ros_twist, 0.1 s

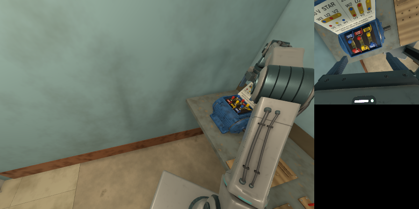R 664 -78 312, 0 0 -100, -93 -36 0, 108. Base. Camera -3 181 750, 64 26 -73, 38 -92 0

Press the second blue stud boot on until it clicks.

twist: {linear: {x: 0.024, y: 0.030, z: 0.040}, angular: {x: -0.01, y: -0.01, z: 0.71}}
gripper: {position: 0.110}
cmd_vel: {linear: {x: 0.000, y: 0.000}, angular: {z: 0.00}}
